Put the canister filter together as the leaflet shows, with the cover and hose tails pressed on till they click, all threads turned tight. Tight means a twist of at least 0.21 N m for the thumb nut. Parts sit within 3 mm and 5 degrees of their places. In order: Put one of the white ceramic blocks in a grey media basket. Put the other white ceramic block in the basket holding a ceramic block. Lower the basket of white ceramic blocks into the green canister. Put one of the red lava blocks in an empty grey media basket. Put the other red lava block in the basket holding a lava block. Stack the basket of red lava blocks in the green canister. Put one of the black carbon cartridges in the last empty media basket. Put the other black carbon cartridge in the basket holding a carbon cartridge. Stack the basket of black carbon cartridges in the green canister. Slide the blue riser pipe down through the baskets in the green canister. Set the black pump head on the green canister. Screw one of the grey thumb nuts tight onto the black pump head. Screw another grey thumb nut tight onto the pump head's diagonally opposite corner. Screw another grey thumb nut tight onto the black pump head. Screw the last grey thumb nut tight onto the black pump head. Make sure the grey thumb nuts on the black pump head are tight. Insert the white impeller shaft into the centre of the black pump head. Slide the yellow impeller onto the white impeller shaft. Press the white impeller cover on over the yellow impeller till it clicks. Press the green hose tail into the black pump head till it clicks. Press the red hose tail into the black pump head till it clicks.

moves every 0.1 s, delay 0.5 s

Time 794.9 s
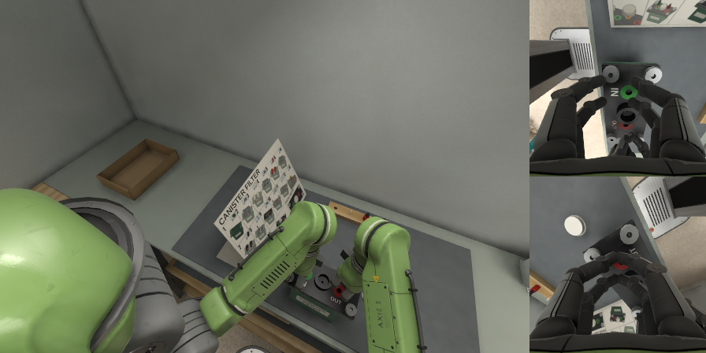C546 R553661302500600500415500448000t519494645i518504646m482505645r482495645e548618228 L521660311500600500548500588033t518524646i518475647m482476646r482524647e463621268

R500508499t500506497i500490495m500490495r500510495 L500504499500509500500
R500510499t499517491i500475485m500475485r500525485 L500501499
Rt499527483i500463472m500463472r500537472
R500509498i500463472m500463472r500537472
Rt500526484m500463473r500537473
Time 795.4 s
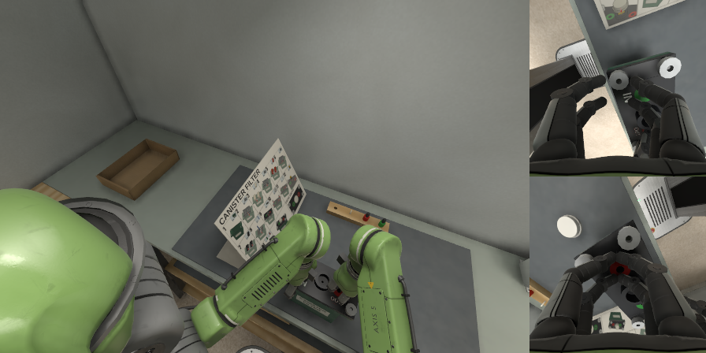C546 R552668302500600500415500448000t519492646i518505646m482506646r482493646e549622227 L519667308500600500574500567033t518524646i518475647m482476646r482524647e459623265

Rt500526484i500463473
hold
hold
Rm500463473 L501500502
Rt500527484m500462473r500538473
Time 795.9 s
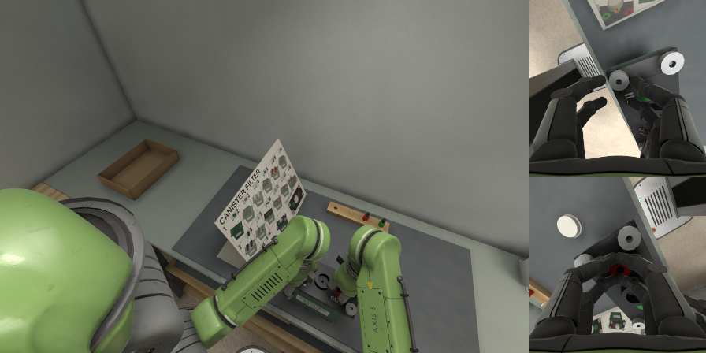C546 R552668303501600500415501448000t518494644i518503644m482504644r482495644e549622228 L519667308500600500577500564033t518524646i518475647m482476646r482524647e459623265

hold
Ri500462473
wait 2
Ri500462472
Lt500498500i500503500m500502500r500497500
Lt500495500i500506500m500504500r500495500
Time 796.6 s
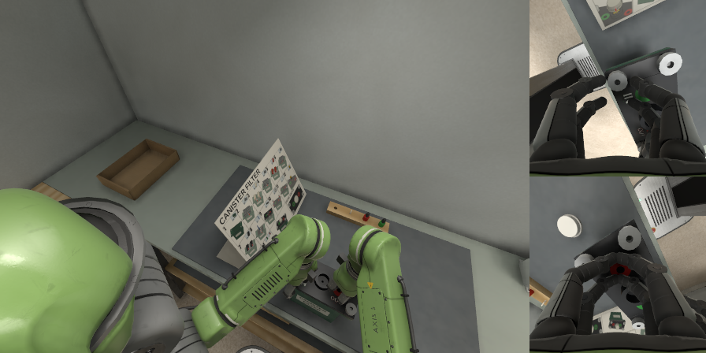C546 R552668303500600501415501448000t519494645i518503645m482504645r482495645e549622228 L520667309500600500577500564033t518524646i518475647m482476646r482524647e459623265

Lm500504500r500495500
L500500501t500496500i500506500m500504500r500495500
Lt500495500i500501499m500504500r500495500
Lt500501500m500504500r500495500
Lt500501500i500500499m500504500r500495500
Lm500504500r500495500
Lm500504500r500495500
Lm500504500r500495500
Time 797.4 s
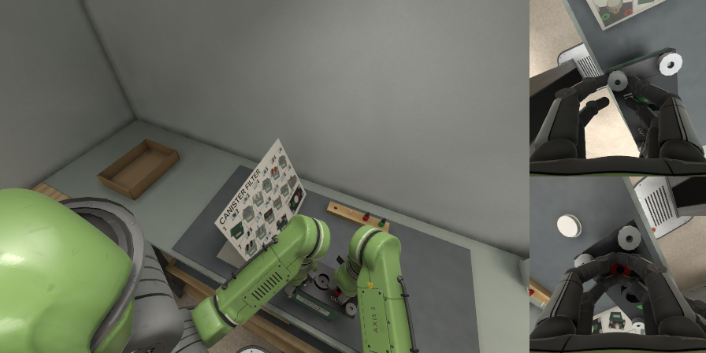C546 R552668303501600501415501448000t519494645i518503645m482504645r482495645e549622228 L520667309500600500577500564024t518520647i518480647m482480646r482519647e459623265

Lm500504500r500495500
Lm500504500r500495500
Lm500504500r500495500
Lm500505500
Lm500505500
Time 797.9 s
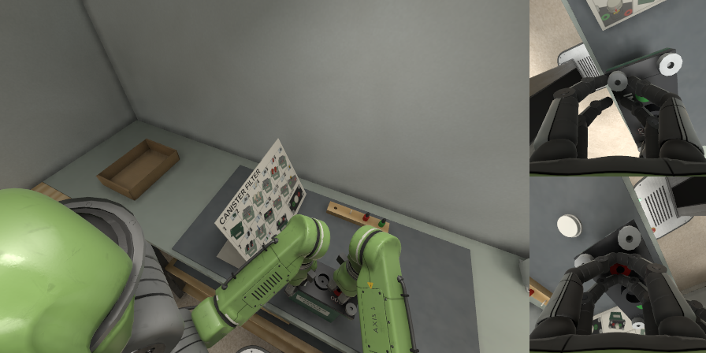C546 R552668303501600501415501448000t519494645i518503645m482504645r482495645e549622228 L520667309500600500577500564026t518520647i518479647m482486646r482511647e459623265

Lm500505500
Lt500493498i500509498m500508497r500490496
Lt500482493i500525490m500523487r500475486
Lt500472486i500538479m500535474r500463472
Lt500471484i500540476m500538471r500461469
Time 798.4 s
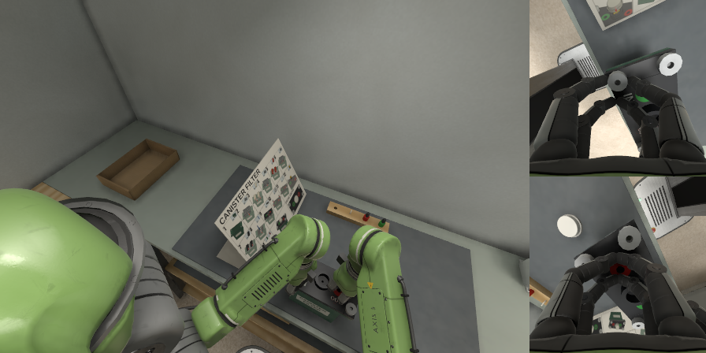C546 R552668303501600501415501448000t519494645i518503645m482504645r482495645e549622228 L520667309500600500577500564026t518520647i518479647m482491647r482506647e459623265

L501500501499501500500t500471484i500540476r500461469
L500500500500507500500t501471485r500461470
L498500499500515500500
L498500499500519500500t500472486
L498500499500518500500
L498499499500512500500
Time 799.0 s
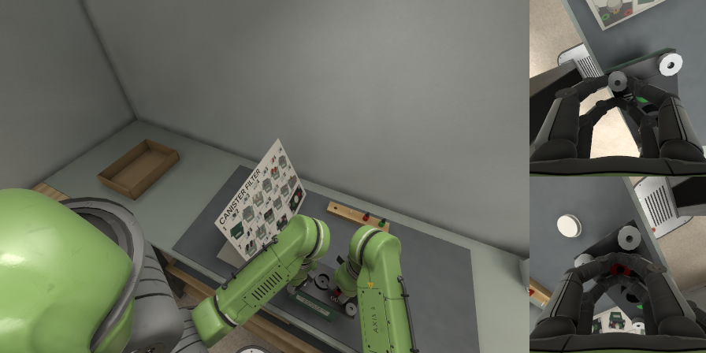C546 R552668303500600501415501448000t519494645i518503645m482504645r482495645e549622228 L520667309500600500577500564020t518517646i518481646m482494646r482503646e459623265

hold
L500500501
hold
L500500500500502500500
L499500500500508500500
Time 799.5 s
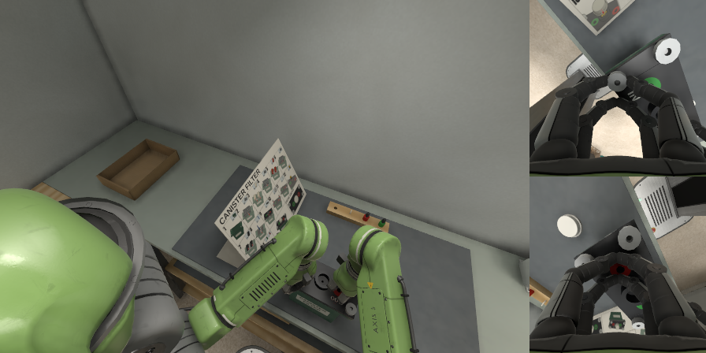C546 R552668303500600501415501448000t519494645i518503645m482504645r482495645e549622228 L519667308500600500591500541019t519517646i518482646m482494646r482503646e458622265

L498500500500515500500
L498500500500518500500
L498500500500517500500
L499500500500511500500
L500500500500505500500
Li501540476
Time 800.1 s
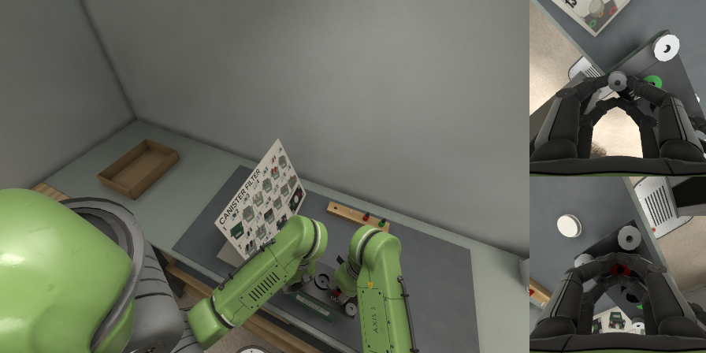C546 R552668303500600501415501448000t519494645i518503645m482504645r482495645e549622228 L518667308500600500593500536019t519517646i518482646m482494646r482503646e458622264

hold
R500508498t500526484i500463473m500462473r500537473 Lt499479490i501532484m500530481r500469479
R500503498t500520489i500472482m500471482r500529482 Lt500493497i500512496m500511495r500488494
R500497498t500506497i500491495m500490495r500510495 L501499497t500501500i500500501m500499500r500501500
R500490498500501500500t500490501i500512501m500511501r500490501 L501492497t500501500i500499500
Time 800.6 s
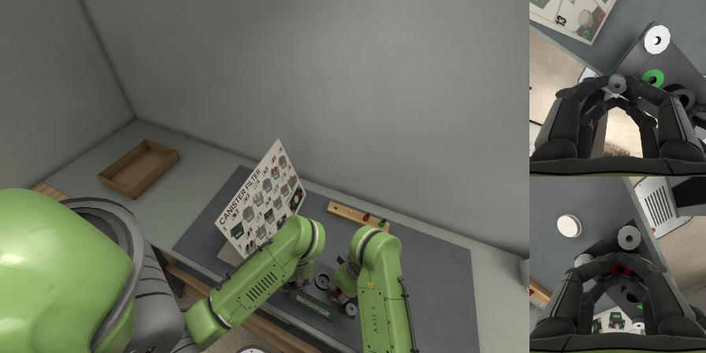C546 R552668302500600500415501448000t519494645i518503645m482504645r482495645e549622227 L517667308500600500599500514018t519516646i518482646m482494646r482503646e457620263

R500484499t500499501i500502501m500500501r500500501 L501485498500499500500t500502500i500499500m500499500r500501500
R500483500i500499501m500498501r500502501 L501482499500491500500t500502500i500499499m500499500r500501500
R500485500t500502501i500498501m500497501r500503501 L501485500500482500500t500506500i500496499m500494499r500506499
R500491500t500503500i500497500m500497500r500503500 L503492501500472500500t500508500i500493500m500485500r500515500
Rt500504501r500503500 L505498502500465500500t500505500i500495500r500517500
Rt500504500 L505500503500462500500t500501501i500498501
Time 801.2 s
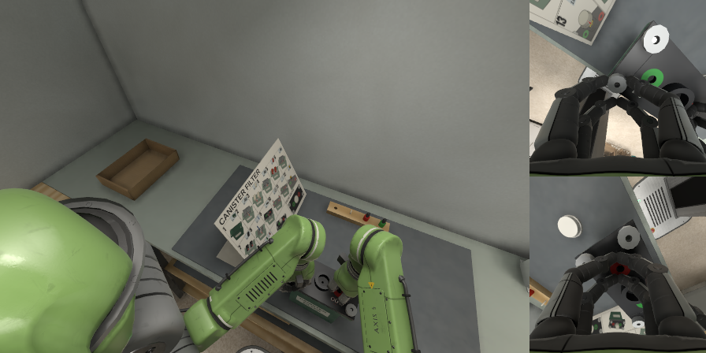C546 R552666301500600500414500448000t519492645i518505645m482506645r482494645e548621226 L517666308500600500599500514023t519518646i518479647m482492646r482506647e457619263

Rt500507497i500489495m500487495r500512495 L505500503500462500500i500501500
Rt500504498i500492497m500492497r500508497 L504500502500467500500i500502500m500498500
L503500501500474500500e503500503
Rm500493497 L501500500500486500500
R499499499
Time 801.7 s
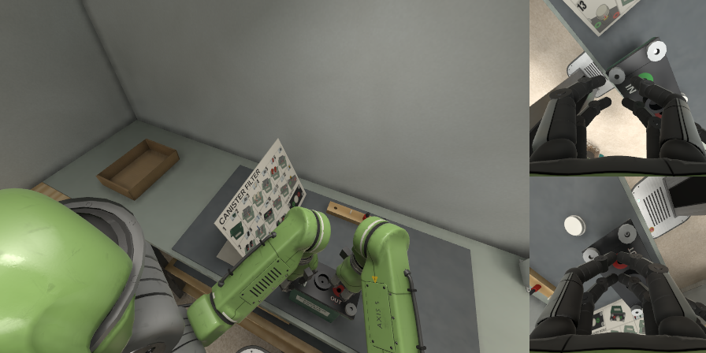C546 R552660302500600500414500449000t519493647i518506647m482507647r482493647e549618228 L519660309500600500586500551035t519525646i518474646m482480646r482517647e459619265

Rt500503498r500507497 L499500499500500500500
Ri500494498m500494497 L500499499500500500500
L500500499
R500501499r500506497
R500507499500499500500 L498504497500503500500
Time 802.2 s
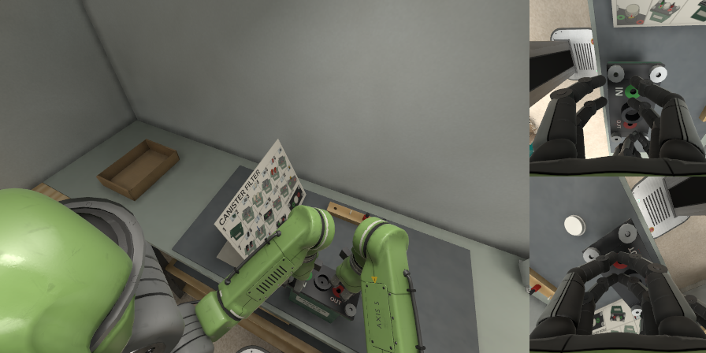C546 R552661302500600500414500449000t519494647i518506647m482506647r482494647e548619228 L521661310500600500549500587033t519524647i518475646m482476647r482524647e461621266

R499512499t500503498m500494497 L496508494500505500500
R499515498 L497511495500509500500
R500515498 L499512497500512500500
R500512499r500505497 L499511499500513500500
R500508499i500496498m500495498 L499509500501512500500
R499508499 L500506499501507500500
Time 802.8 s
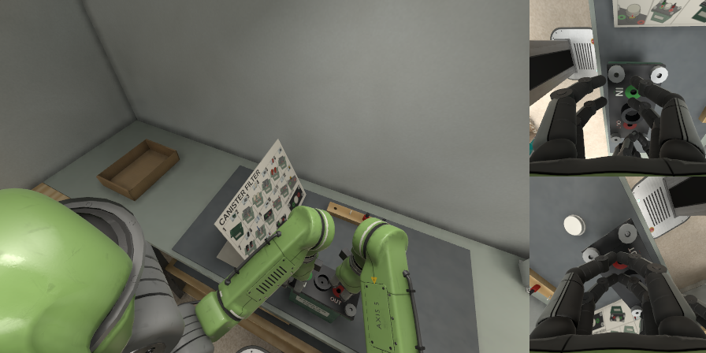C546 R552662302500600500415500448000t519493647i518505647m482506647r482494647e548619228 L520661309500600500550500587033t519524647i518476646m482476647r482524647e461622266

R500510499t500503499 L500502499500502500500
R500511499t500513494i500482490m500481490r500520490
Rt500524487i500468479m500467478r500533478
Rt500529482i500462471m500461470r500540470
Rt499527483i500464473m500462472r500538472
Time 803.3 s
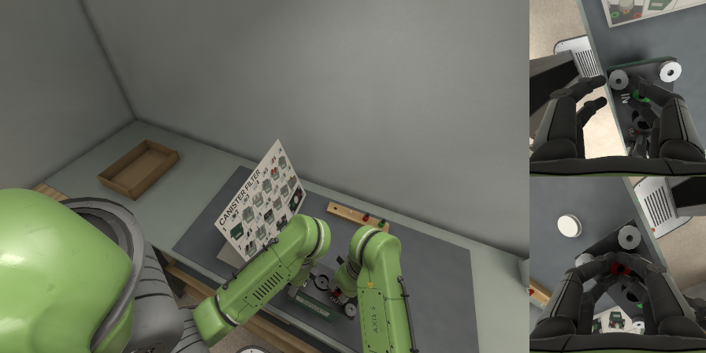C546 R552668302500600500415500448000t519492646i518504646m482506646r482494646e548623227 L520667309500600500566500575033t519524647i518476646m482476647r482524647e459624265

Ri500463473
Rt499527483i500462472m500461472r500538472 L500500502
Rt500527483m500461471r500539471 L500500503500501500500t500496500i500502500m500503500r500497500
Lt500494500i500504500m500505500r500495500
L501500501t500494500i500504500m500505500
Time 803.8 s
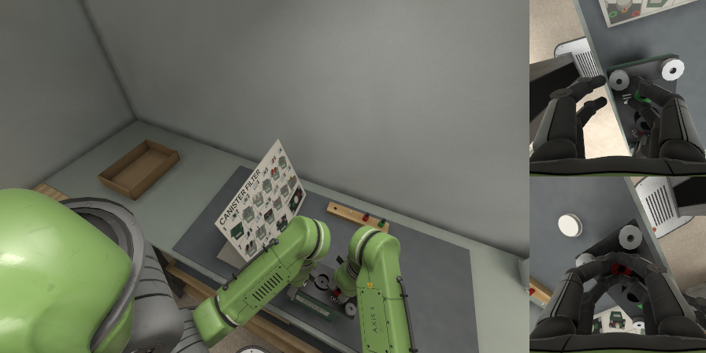C546 R553669303501600501415501448000t519494645i518503645m482505645r482496645e549623228 L520668309500600500568500574033t519524647i518476646m482476647r482524647e459625266

Lt500494500i500504500m500505500r500495500
Lt500500499i500499500m500505500r500495500
Lm500505500r500495500
Lm500505500r500495500
Lm500505500r500495500
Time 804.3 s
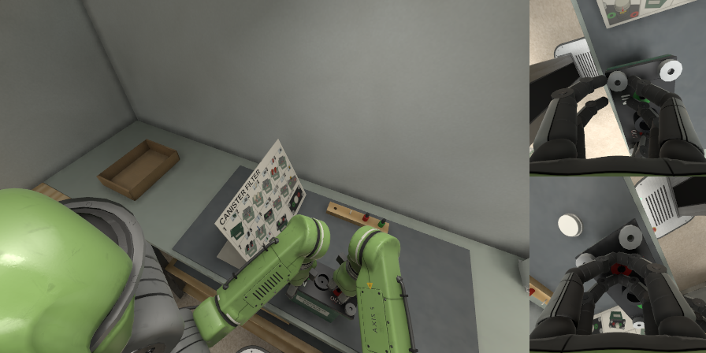C546 R552669303501600501415501448000t519494645i518503645m482505645r482496645e549623228 L520668309500600500568500573026t519520647i518478646m482479647r482521647e460624266

Lm500505500r500495500
Lm500505500r500495500
Lm500505500r500495500
Lm500505500r500495500
Lm500503500r500497500
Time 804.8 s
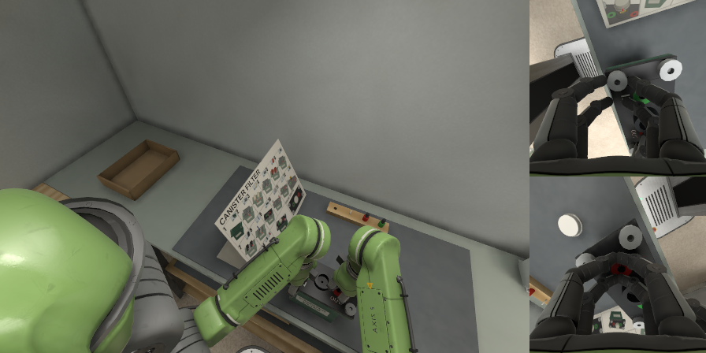C546 R552669303501600501415501448000t519494645i518503645m482505645r482496645e549623228 L520668309500600500568500573027t519520646i518477646m482486647r482514647e460624266

Lt500489496i500516495m500515492r500485492
Lt500478490i500531486m500529481r500471481
Lt500471485i500540477m500537471r500463471
L500500501500501500500i500539478m500536473r500464473
L499499500500508500500m500536473
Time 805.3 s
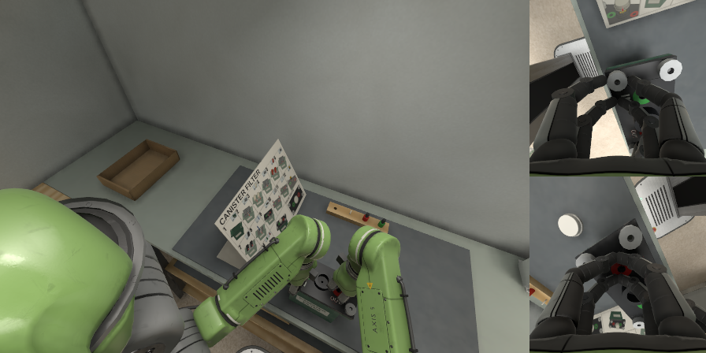C546 R552669303501600501415501448000t519494645i518503645m482505645r482496645e549623228 L520668309500600500568500573027t519520646i518477646m482493647r482507647e460624266

L498499499500515500500
L498500499500519500500
L498499499500518500500
L498499500500511500500
hold
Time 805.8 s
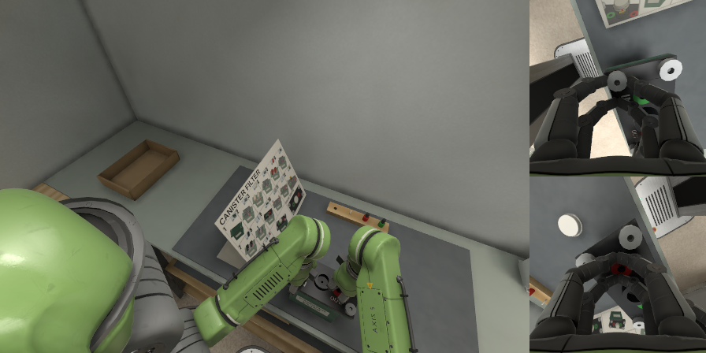C546 R552669303501600501415501448000t519494645i518503645m482505645r482496645e549623228 L520668309500600500570500571021t519517645i518480645m482495645r482505645e460624266

L500500500500501500500
hold
L500500500500502500500
L499500500500508500500
L498499500500516500500
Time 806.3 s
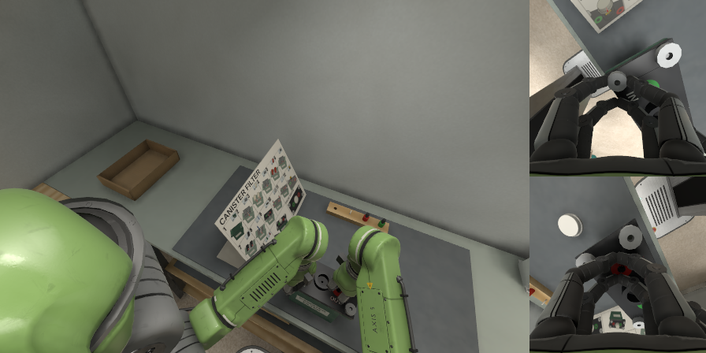C546 R552669303501600501415501448000t519494645i518503645m482505645r482496645e549623228 L519668308500600500586500550019t520517645i518481645m482495645r482505645e458623265

L497500500500520500500
L497500500500519500500
L499500500500512500500
L500500500
hold
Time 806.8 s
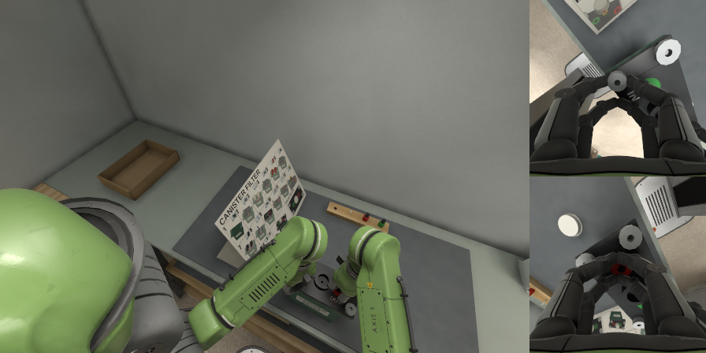C546 R552669303501600501415501448000t519494645i518503645m482505645r482496645e549623228 L518668308500600500590500543019t520517645i518482645m482495645r482505645e458623264

hold
L500500501500505500500t497473486i501538478
L499500500500510500500i502538478
L499500500500512500500i502538478
L499500500500511500500i502538478
L500500498499507500500i502538479
